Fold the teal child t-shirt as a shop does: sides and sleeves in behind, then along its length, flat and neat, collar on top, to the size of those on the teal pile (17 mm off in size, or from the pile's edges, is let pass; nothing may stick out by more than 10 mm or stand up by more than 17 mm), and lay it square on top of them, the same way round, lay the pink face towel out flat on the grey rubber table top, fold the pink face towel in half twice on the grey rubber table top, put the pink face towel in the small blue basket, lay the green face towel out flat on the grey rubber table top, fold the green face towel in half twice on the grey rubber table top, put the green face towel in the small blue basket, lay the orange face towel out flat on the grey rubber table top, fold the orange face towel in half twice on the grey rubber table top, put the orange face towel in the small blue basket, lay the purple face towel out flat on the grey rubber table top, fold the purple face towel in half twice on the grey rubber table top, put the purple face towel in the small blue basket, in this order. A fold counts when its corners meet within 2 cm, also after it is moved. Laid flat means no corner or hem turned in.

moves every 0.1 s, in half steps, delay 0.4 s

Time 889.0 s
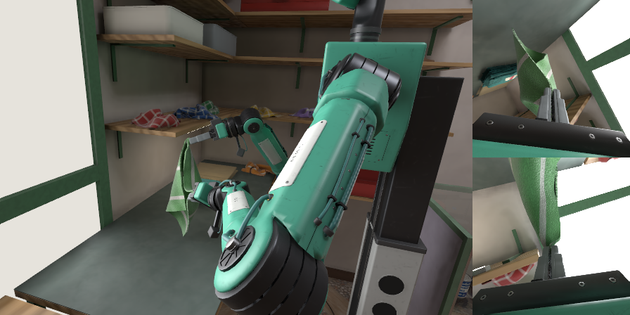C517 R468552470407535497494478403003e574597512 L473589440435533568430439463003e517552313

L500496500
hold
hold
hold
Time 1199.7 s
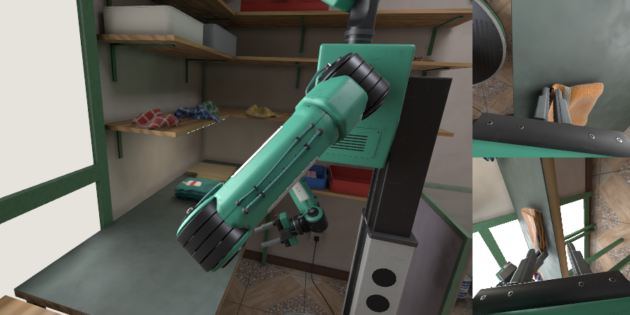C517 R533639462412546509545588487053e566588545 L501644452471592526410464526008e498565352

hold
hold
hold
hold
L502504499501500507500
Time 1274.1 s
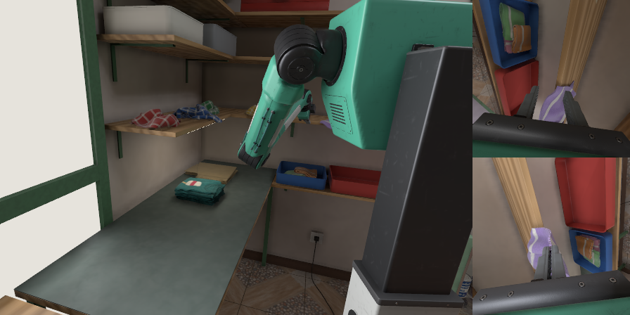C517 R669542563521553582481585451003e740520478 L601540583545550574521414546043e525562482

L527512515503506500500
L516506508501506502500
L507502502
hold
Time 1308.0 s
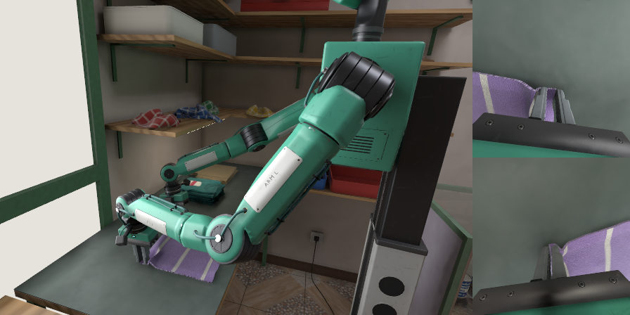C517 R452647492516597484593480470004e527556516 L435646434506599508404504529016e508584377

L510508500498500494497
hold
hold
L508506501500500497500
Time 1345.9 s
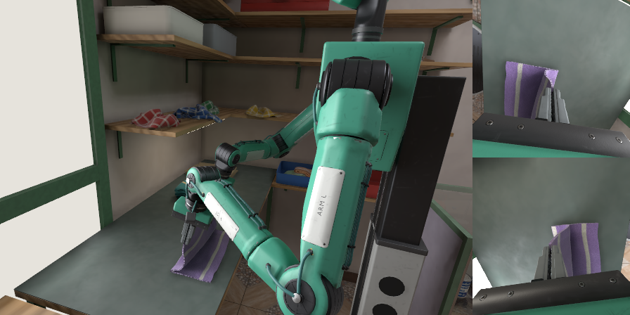C517 R485618483474597503594526477003e560572553 L470617423476597510406475522003e543592349

R485498504 L487496503499500496500
R498498501
R504498502500500500500 L503498500
R504498502
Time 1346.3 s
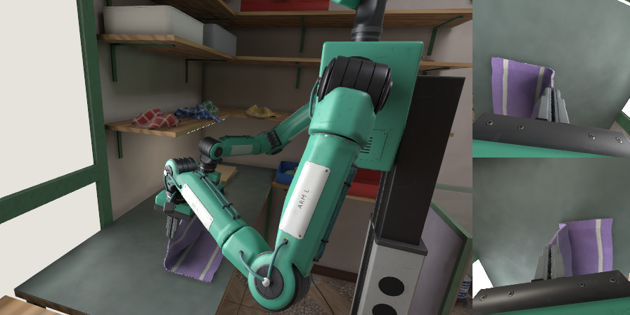C517 R474615486481598501595518476003e552568550 L460615426483598508404482523003e531591357

hold
hold
hold
hold
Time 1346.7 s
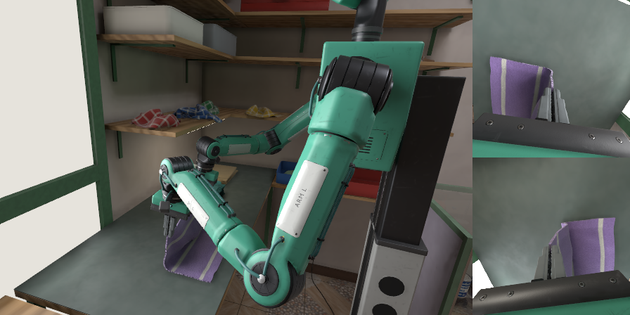C517 R473615486482598501596518476003e551567550 L459614426485599508404483523003e529590358

hold
R504500499 L504500499
R512506499502500506500 L512504499502500509500
R522512498504502515500 L522510496505498516500
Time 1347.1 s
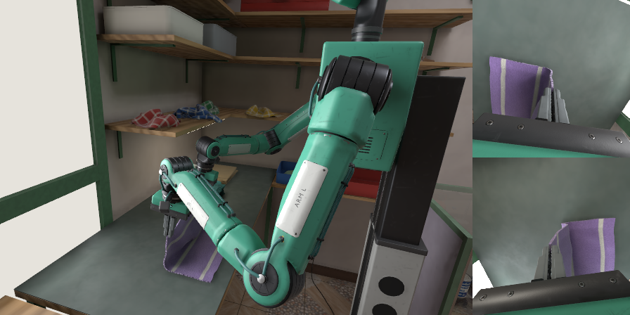C517 R473615486482598501596518476003e551567550 L458614426485599508404483523003e528590358

R530520497503502523500 L532518493508498524500
R538524493503500530500 L538524491508498529500
R541528494506500531500 L541528491507498532500e585506459
R539530495508502529500 L538530491509498531500e587502462
R537534492507502528500 L538532491508498529500
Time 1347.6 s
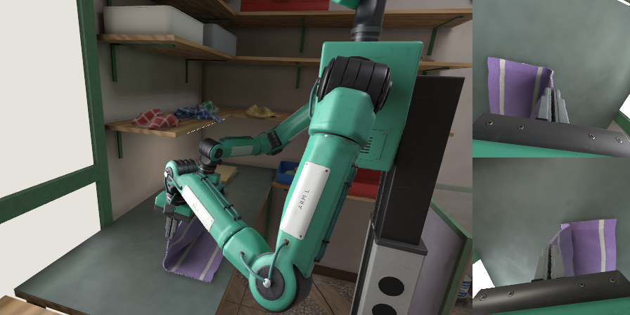C517 R475617486477597502594523476003e553568551 L461616426479597509405478522003e533591355

R538534491507502528500 L538532491505500529500
R538534491508502529500 L538534491505500529500
R538534493508500529500 L538534491508498529500
R537534492508500529500 L538534491508498529500
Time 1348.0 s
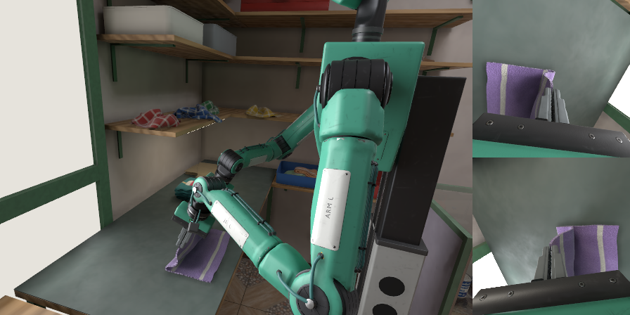C517 R483623484456590506587544477003e565574554 L469622424458589515412456518003e551592345

R537534492507502528500 L538534491507498528500
R537536492505502526500 L538534491505498526500
R537534492506500524500e537516489 L537532492506498524500
R531526494506500518500e525512490 L531524494505500519500
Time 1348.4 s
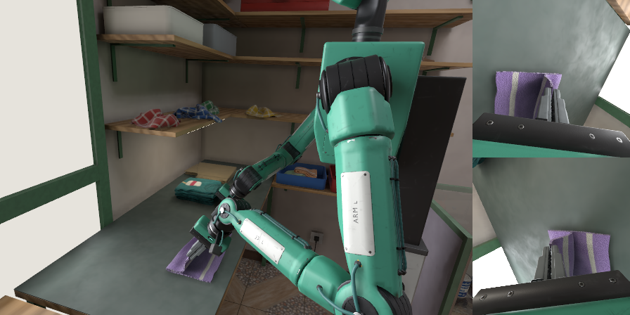C517 R491631482438578511575562478003e576580554 L476630422439577519424437515003e569590339

R520516497504500512500 L522518496501500512500
R510508497 L513510497
L504502499501500502500
L502498499501500502500
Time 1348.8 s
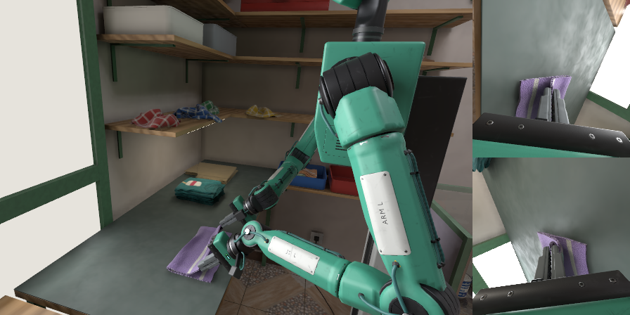C517 R497638480426566514563575480003e586585551 L483637420427565521436424511003e588587341

hold
R503498500
hold
hold
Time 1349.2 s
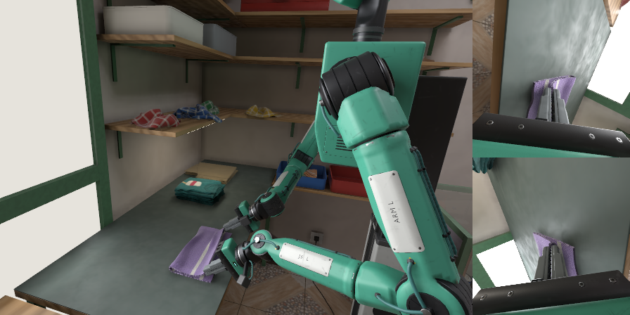C517 R501641480421559516557580482003e588587550 L487640419422559522442419509003e594586343

R503498500501500502500
R506496498501502504500 L504500499500500503500
R510496497502502506500 L508500497501500504500
R515496496502500506504 L512502496501500504500
R518498496502500506500 L515502496
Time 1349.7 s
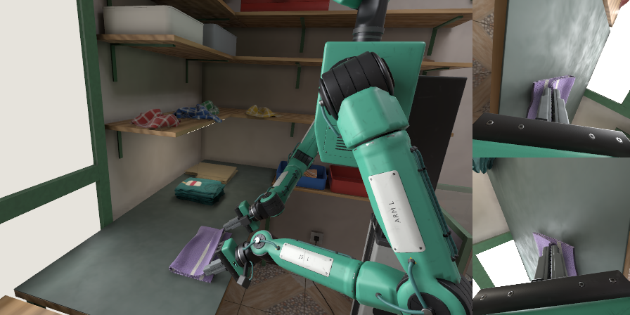C517 R501641480421560516557580482003e588587550 L487640419422559522442419509003e595586343

R516500498501500504500 L515504496500500503500
R512502499 L510502497
hold
hold
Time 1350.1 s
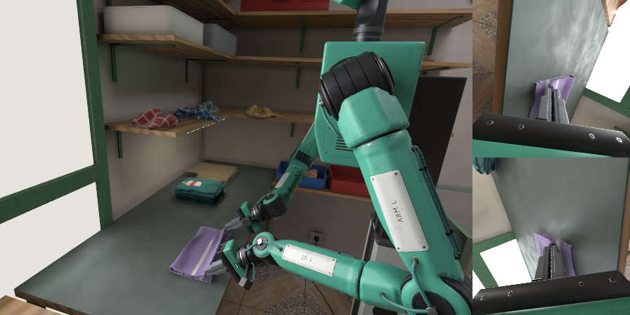C517 R503640479419557517554582482002e590587550 L488640419421557522444418509003e597586344

hold
R504500499 L505500496
R509502498 L509502495
R512504496499500498500 L512504496502500499500
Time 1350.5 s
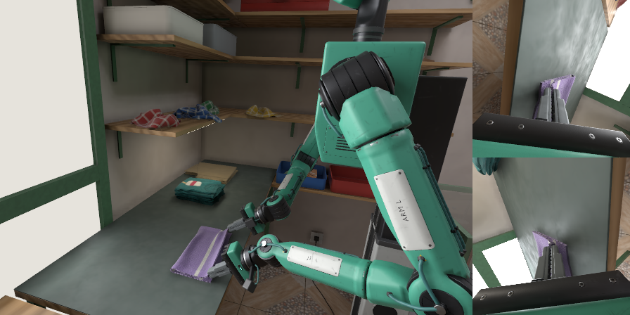C517 R505641479418555517553583483002e592588550 L490641418420556522445417509003e600585345

R510508497 L512504496
R509508498 L509502498
L506502498
R503502500
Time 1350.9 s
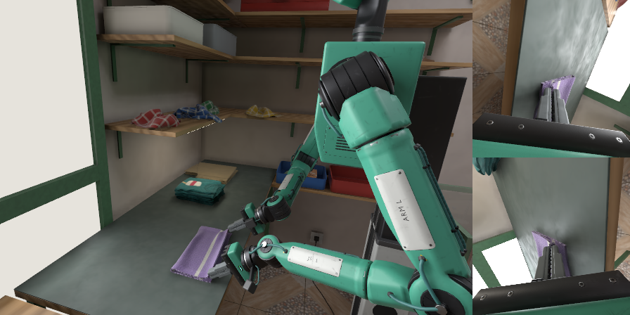C517 R506641478418555517553583483002e592588550 L491642418420556522445417509003e601585344

hold
hold
hold
R504498502 L505498504500498503500
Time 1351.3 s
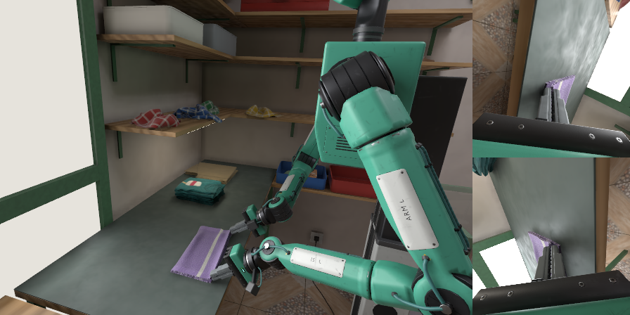C517 R507643478419556516553583482002e593588549 L492642417421556523444418509003e602584344

R505498506503500500500 L506498508
R505498506
hold
hold
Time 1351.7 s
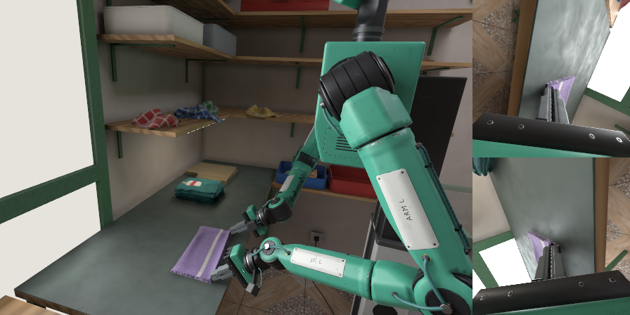C517 R507643478419556516553583482002e593588549 L493643417420556522444417509003e602584344

hold
R504498499500500500513 L506496498500500500512
R509498498498500501516 L510496497500502500516
R518496494497500500500 L518494494499502498500
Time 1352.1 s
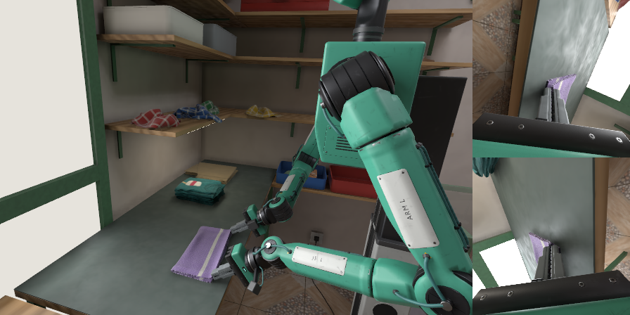C517 R508643479419556517554583483002e593588550 L493643418420556522445417508003e604584347

R525490490499500496500 L524490492499500496500
R524480492499500488500e499494508 L519480492499500488500
R516472495496500482504e491490515 L512470496496500482503
R509470498495498484500e491490515 L506470498495500484500
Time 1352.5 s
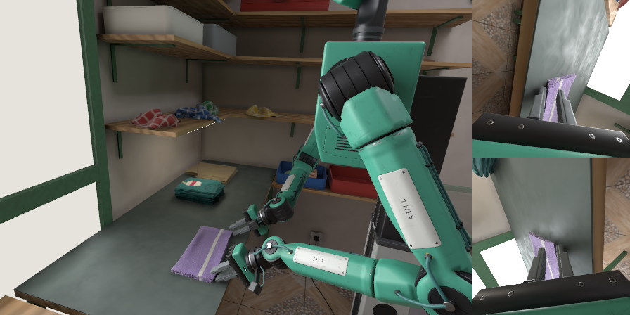C517 R509643479419556516553583483018e594588550 L494642418420556522445417509019e604584346

R504474499496500488500 L504476499497500490500
R503484500498500494500 L504486499498502494500
hold
L503498500500500500500
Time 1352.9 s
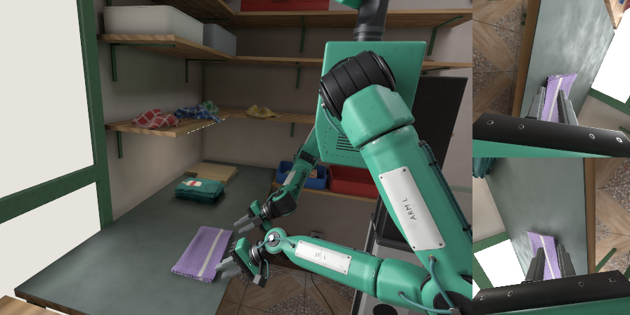C517 R513638477424564515561577481022e594587552 L498637417426564521437423511022e602581339

hold
B500501501
B502510505
B505524511
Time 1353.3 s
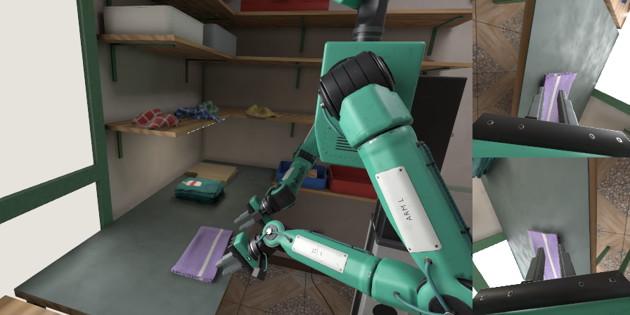C517 R513636477427567514564574480022e593586553 L499635416429567521434426512022e598581336

B506536516
B506539517
B506531514
B503515507
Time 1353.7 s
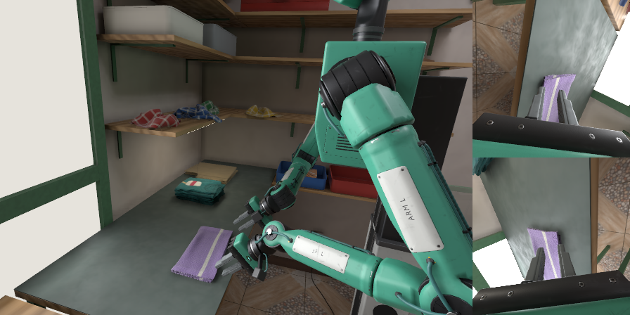C517 R512636475427567512564574481022e592586552 L498635414428567520434426512022e598581335

hold
hold
hold
hold
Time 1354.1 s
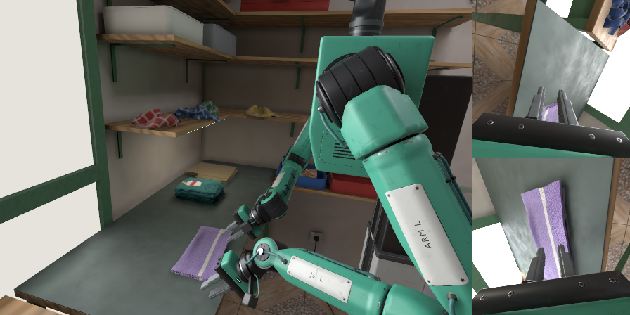C517 R502636456427567510565574484022e579586538 L490636395428567517433426508022e595581321

hold
R499498496
hold
hold
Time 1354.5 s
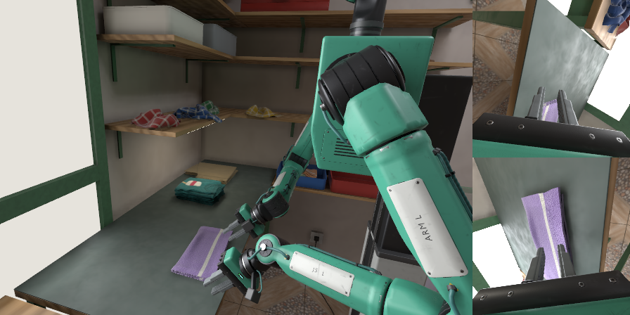C517 R503636459426567509565574483022e579586538 L492635397427567517434426509022e595581321

hold
hold
Le470498475
Le437492448
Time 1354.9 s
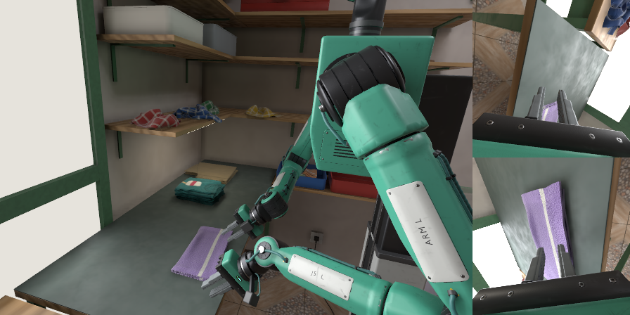C517 R502636457426567510565574484022e578586537 L491635396428567517433426508022e595581321

L500498500e418490440
Le413488444
Le411484450
Le411482458
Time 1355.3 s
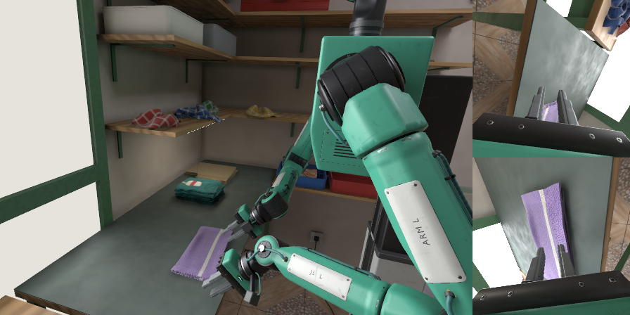C517 R502636457426567510565574484022e578586537 L491635396428567517433426508022e593581319

Le411482463
L501498502e408482470
Le410480476
Le412480482
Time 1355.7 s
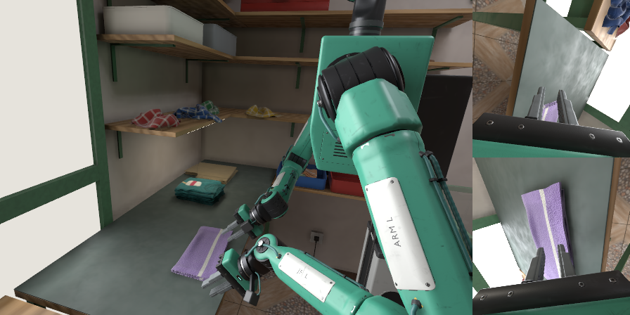C517 R502636457426567510565574484022e578586537 L491635396427567516433426508022e574578307

Le415480488
Le419480494
L501498502e423480499
Le426478502
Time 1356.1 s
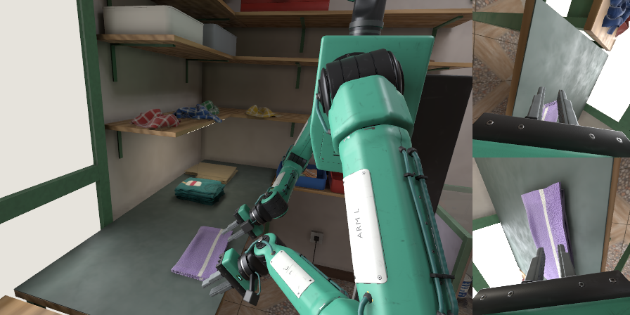C517 R502636457426567510565574484022e578586537 L491635396427567516433426508022e555574300

Le427478507
Le429480510
Le433480512
Le456486509
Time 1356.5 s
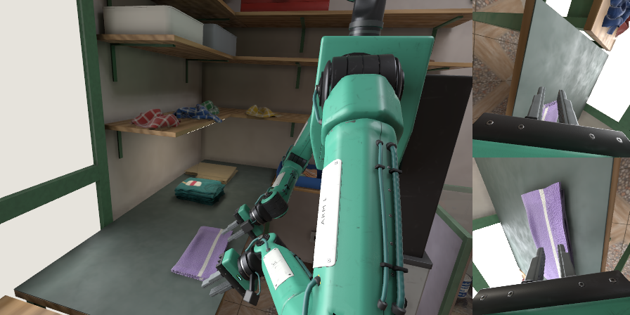C517 R502636457426567510565574484022e578586537 L491635396428567516433426508022e537570299

hold
hold
hold
Re485496504
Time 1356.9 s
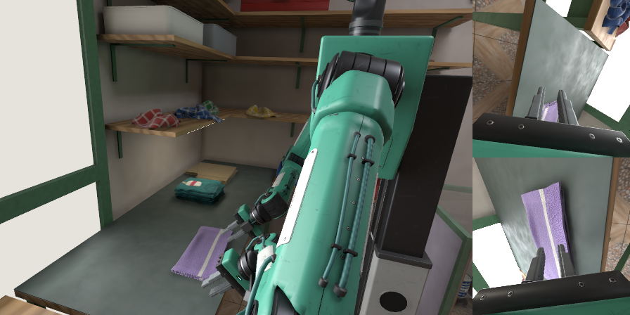C517 R502636457426567510565574484022e578586537 L491635396428567516433426508022e522565301

R500498500e463486511
Re448476515
Re444472513
Re445472510
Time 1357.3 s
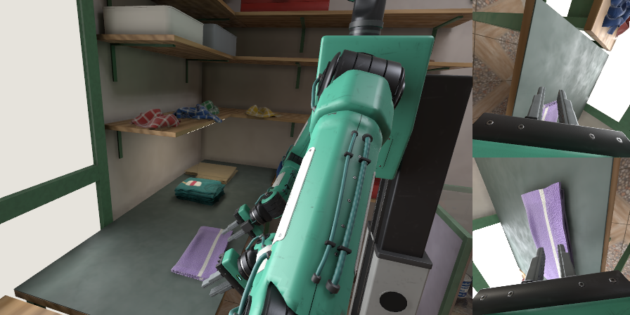C517 R502636457426567510565574484022e578586537 L491635396428567516433426508022e520565301

Re458480508
hold
hold
hold
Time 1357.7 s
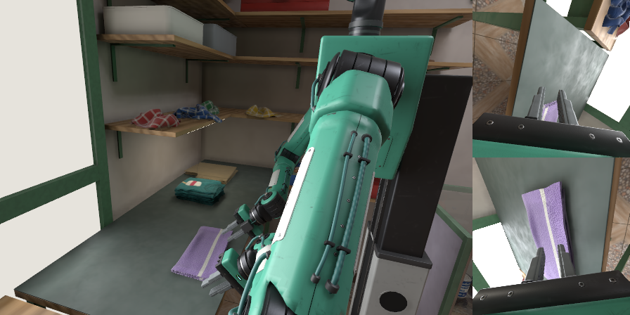C517 R502636457426567510565574484022e569582540 L491635396428567516433426508022e520565301

R504494502495506496500 L496494508498506497500
R504488502491512492500 L489488516494512495500
R504484499486516488500 L486482524490518490500
R505480496483520485500 L484480528487520487503
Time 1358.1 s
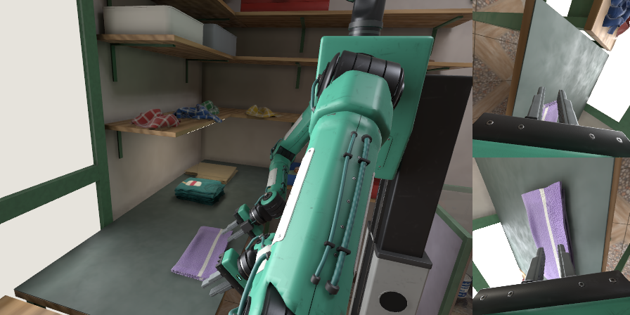C517 R502636457426567510565574484022e563579541 L491635396428567516433426508022e520565301

R505480496482522484500 L484480528485522487500
R506480495482522484503 L484480528485524487500
R505482494482522484500 L484482528486524485500
R505484491479522483500e497504490 L481484525486522485500
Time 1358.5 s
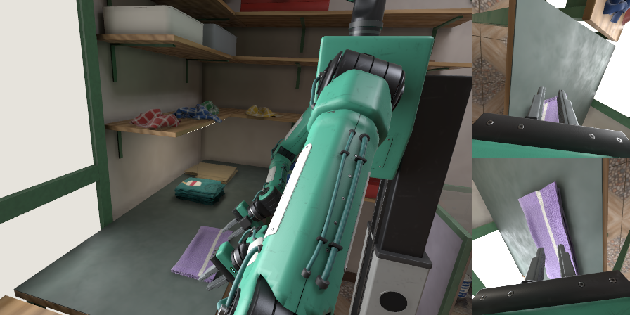C517 R503633457432573511568567472022e564580540 L488633399434572519430431520022e517563302

R503488490481522485500 L483488524485522487500
R502492493482522484500 L482492522485522487500
R504496492483522485500 L483496521487524487500
R504500489487524487500 L483498521489526486500
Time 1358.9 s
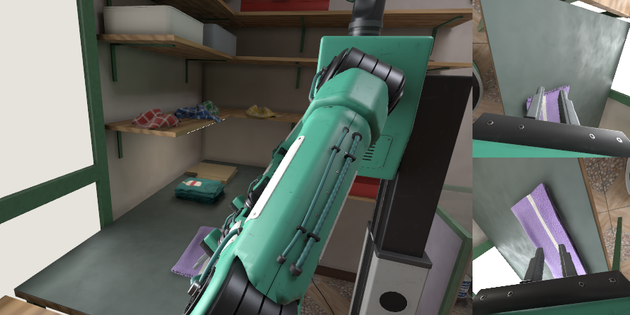C517 R503630456443581511570555454025e565582538 L485629405444580521429440537025e508560305

R502502486491524489500 L484500518492526483500
R499500483493524491500 L482500516494528482500
R497500480494526492500 L481500515492528483500
R496500478494526492500 L479502516492528483503e460472521
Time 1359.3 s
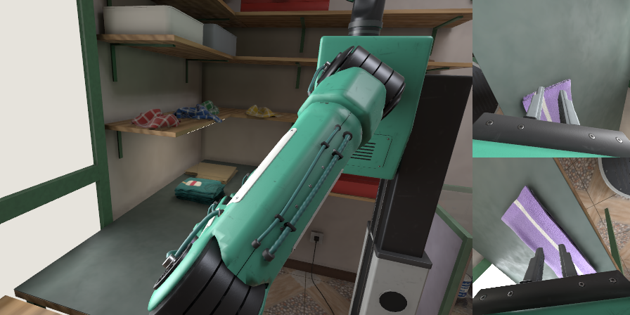C517 R504628454455589507566539436025e565583535 L481628409456587521431453555025e500556309

R493500475493524491500 L482502516494528482500
R493502472493524491500 L482500516494528482500
R492502471494526492500 L484500515492528483500
R491502469494526492500 L484500512493528485500
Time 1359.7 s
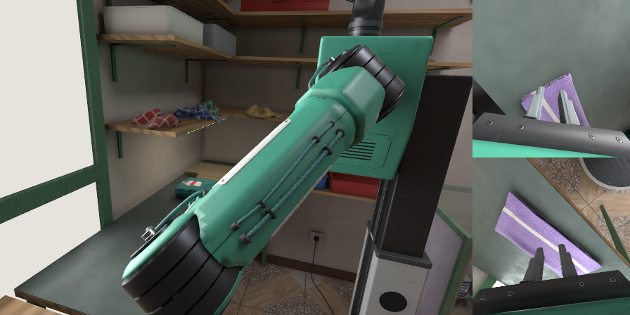C517 R503629449465593510554528421025e565587528 L476628413474594522441466573026e493552312

R491502469493524491500 L486500511492528483500
R491504466493524491500 L487500513494526482500
R491504466494524492500 L489500511494526482500
R491502466494526492500e487504454 L490502510493528485500
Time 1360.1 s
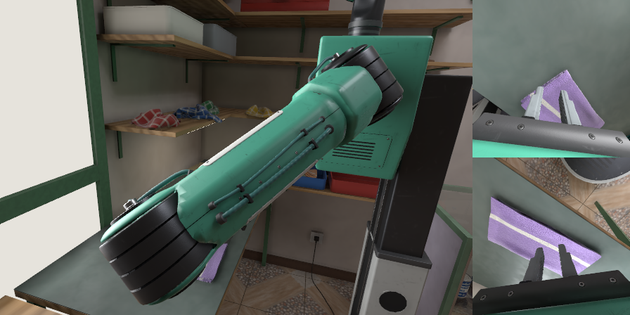C517 R501629443474596511539521410025e564591517 L471629417492597521454478586028e485547317

R491502466495526494500 L493500511495530486500
R488504469496526495500 L494502512497530490500
R490510467499528496500 L496508511501532492500
R490512467501530494500 L496512511504532495500
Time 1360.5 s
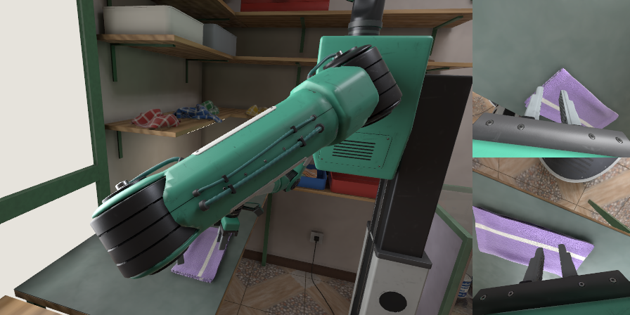C517 R498630436482598510525514404025e562593506 L469630419507598517469486594028e480544324

R487516467502528496500 L496516511505532496500
R487518467500526497500 L496518511503530498500
R492510481500516500500e469486489 L498512507500520497500
R498502494500506500500e448476531
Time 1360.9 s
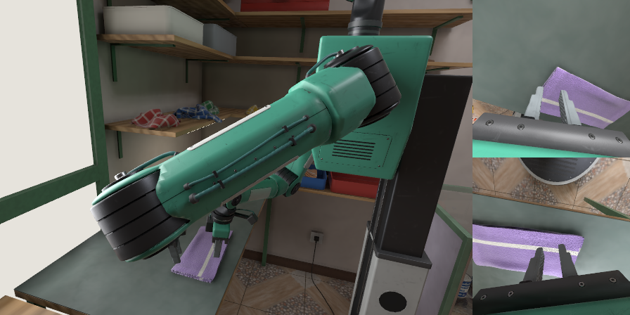C517 R495632428490599511502511401025e560594495 L466631421520597512493489599028e476544330

Re440470547
Re440468544
Re442464540
R501496502e441458535
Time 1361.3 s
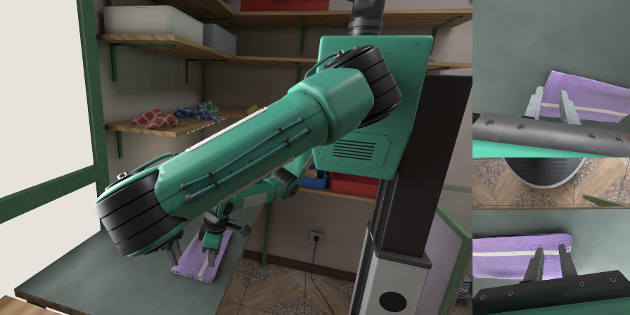C517 R493635422494599513487513402025e556593486 L465634423524597509511488599028e475546335

R500498500500502500500e442456530 L503498500
R496508488502512499500e454466500 L504510505502512499500
R489518473500522497500e476484466 L502520509503526498500
R489518470499522496500 L501520507503526498500
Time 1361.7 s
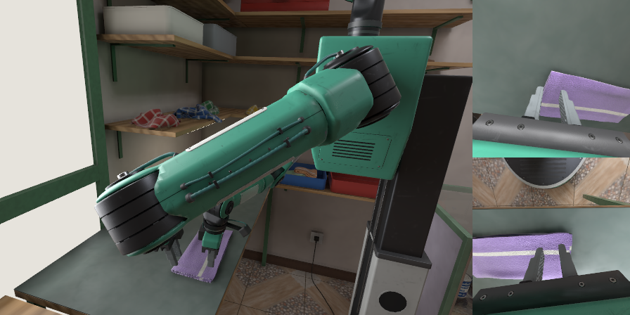C517 R493636422494599513487512402025e544586495 L465634423524597509511488599028e475546335

R493512478500516497500 L501512504503518498500
R500506490 L502506503
R502500499500502500500 L502500503500502500500
hold
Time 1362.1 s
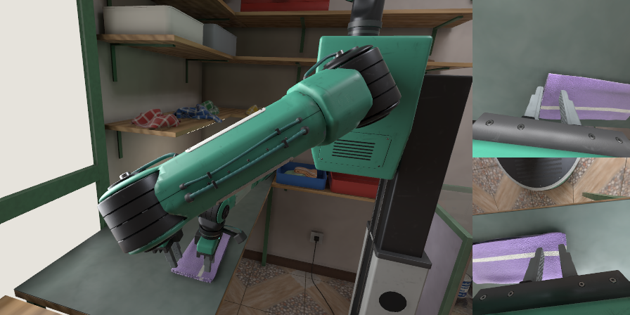C517 R491638420496599515479514403025e535579495 L465637424526596508520486597028e475547337

R501498502
hold
hold
R503504500 L503506500
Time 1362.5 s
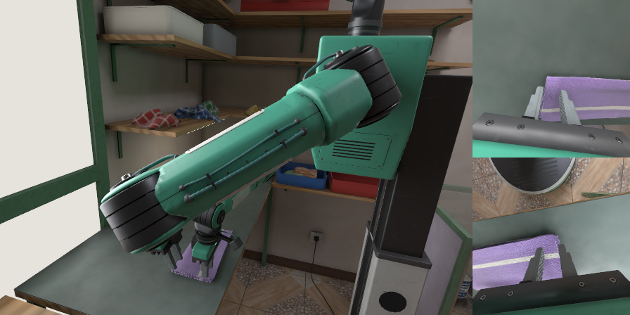C517 R490640416499599515472514405025e535579491 L465639424528596507528485595028e475548339

R504512499 L503512500
R506520498 L502520503
R506524498 L502522503498500501500
R506520498 L501520502
R507514499 L501512502
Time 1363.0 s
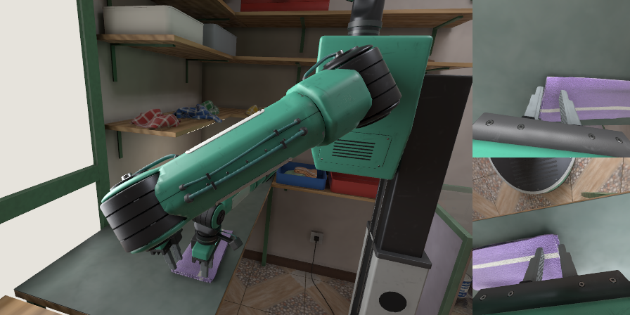C517 R490640416499599515472514405025e535579490 L465639424528596507528485595028e475548340

L501504502
L501500502
R503500500
hold
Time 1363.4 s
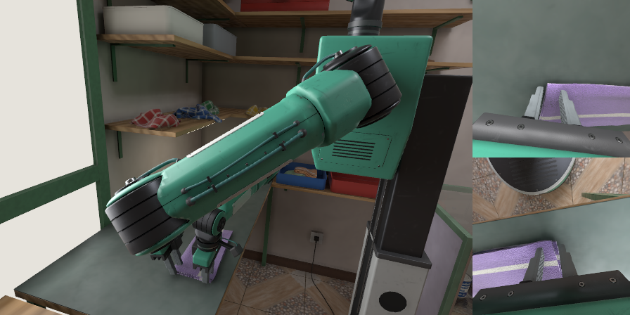C517 R491645416499599515472514405025e536580489 L465644424528596507528485595028e475551342

hold
hold
hold
L504496502
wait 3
L503500500
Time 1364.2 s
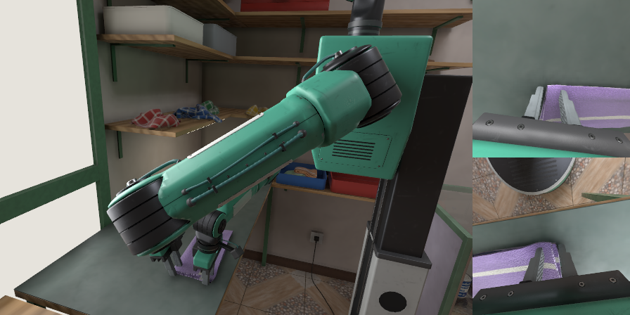C517 R491646416499599515472514405026e536581489 L465645425528596507528485595028e475551342

R504502502 L503504500
R504504502 L504506502
L506506501
R504504502
R502506503 L506506501
